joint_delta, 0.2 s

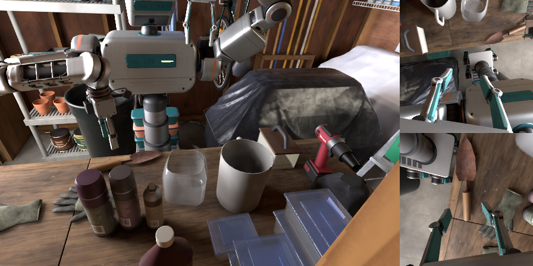R joints 95 40 -80 124 -121 122 -73, 404 -172 141, -1 0 -100, 90 44 0, 75. L joints 142 34 -81 102 -96 148 3, 297 171 465, 0 0 -100, -34 -94 0, 70. Torso joints 323. Camera 1094 -1 642, -79 19 -58, 20 98 5

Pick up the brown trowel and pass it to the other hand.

R429516478514440460600500 L513501483500517484688500
